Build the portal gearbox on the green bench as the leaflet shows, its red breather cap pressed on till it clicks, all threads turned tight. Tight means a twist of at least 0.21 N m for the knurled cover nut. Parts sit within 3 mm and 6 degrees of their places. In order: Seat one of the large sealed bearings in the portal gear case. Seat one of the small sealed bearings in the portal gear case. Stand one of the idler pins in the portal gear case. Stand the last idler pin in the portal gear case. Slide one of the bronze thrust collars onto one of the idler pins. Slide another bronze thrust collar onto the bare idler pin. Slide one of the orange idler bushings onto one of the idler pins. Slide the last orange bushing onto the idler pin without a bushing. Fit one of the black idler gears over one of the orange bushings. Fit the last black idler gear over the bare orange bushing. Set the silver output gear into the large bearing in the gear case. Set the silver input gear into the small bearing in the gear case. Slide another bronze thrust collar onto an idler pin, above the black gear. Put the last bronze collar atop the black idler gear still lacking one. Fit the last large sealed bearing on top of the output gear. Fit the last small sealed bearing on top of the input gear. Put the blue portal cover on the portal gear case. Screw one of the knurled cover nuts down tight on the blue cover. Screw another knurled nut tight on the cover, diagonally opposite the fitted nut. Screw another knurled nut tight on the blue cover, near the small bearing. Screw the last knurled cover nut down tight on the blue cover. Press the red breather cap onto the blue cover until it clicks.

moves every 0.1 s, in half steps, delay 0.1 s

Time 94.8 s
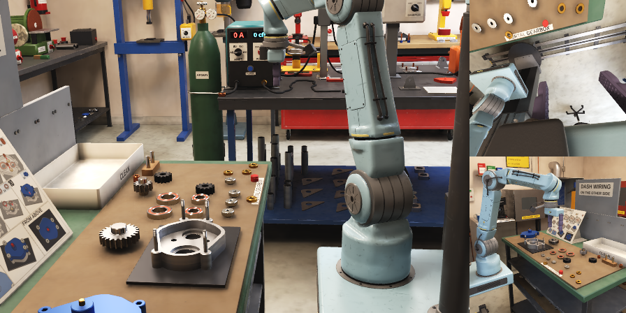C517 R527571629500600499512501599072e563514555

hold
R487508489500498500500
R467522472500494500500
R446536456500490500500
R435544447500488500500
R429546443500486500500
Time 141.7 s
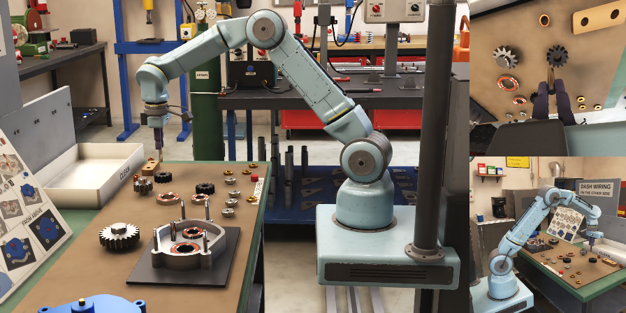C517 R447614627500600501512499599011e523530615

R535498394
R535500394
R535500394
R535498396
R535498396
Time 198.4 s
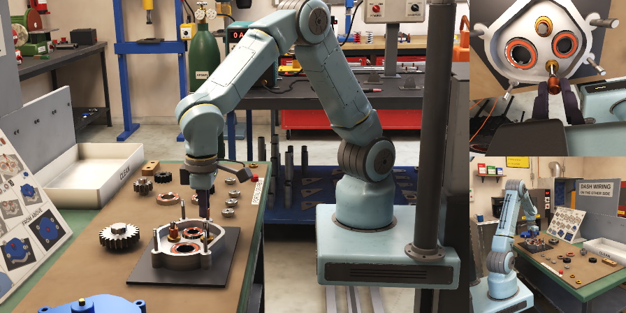C517 R482619523500600500512500599018e537525566

R500510500
R500510500
R500510498
R500510500
R500510500
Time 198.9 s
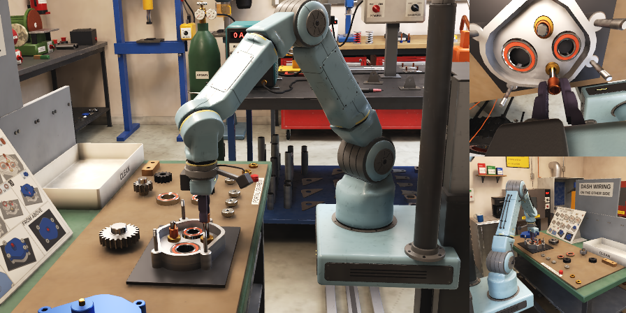C517 R482622523500600500512500599018e535525565

R500512500
R500512500
R500510500
R500510500
R500512500
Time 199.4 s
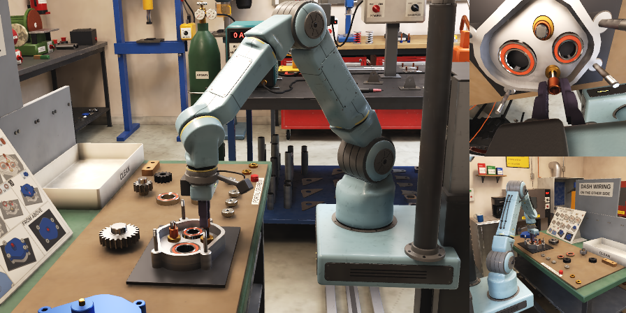C517 R482625523500600500512500599018e534526564

R500510500
R500510500
R500510500
R500510500
R500510500
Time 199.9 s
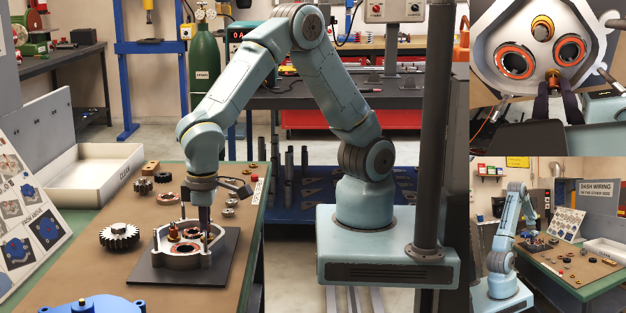C517 R482628523500600500512500599018e533527563

R500510500
R500510500
R500510500
R500510500
R500508500
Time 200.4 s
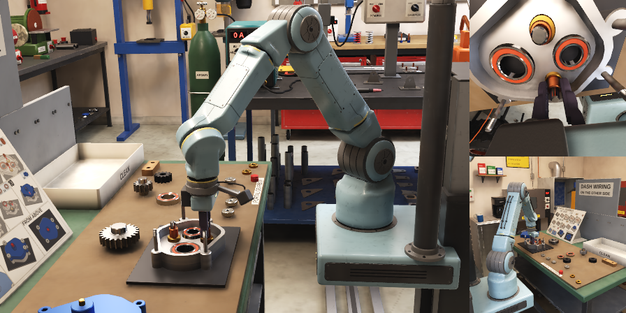C517 R482630523500600500512500599018e532528562

R500500500
hold
hold
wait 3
R500500500500500500510
R500500500500500500506
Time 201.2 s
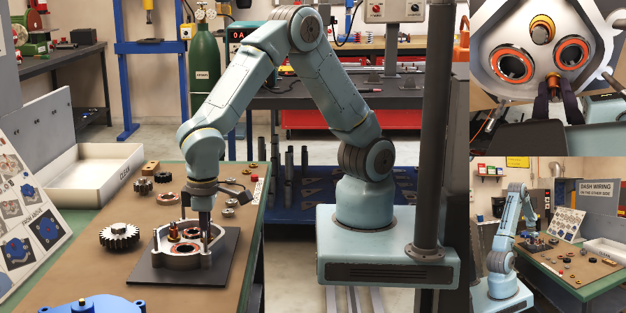C517 R482630523500600500512500599021e532528562

hold
hold
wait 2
R500492498
R500478498
R500456498
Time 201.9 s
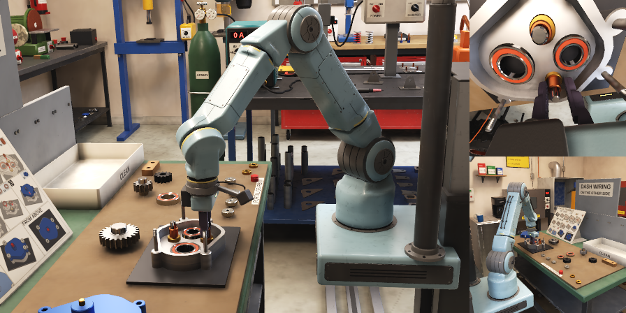C517 R482629522500600500512500599024e533527563

R500436500
R502424500
R500424500
R500424500
R500424500
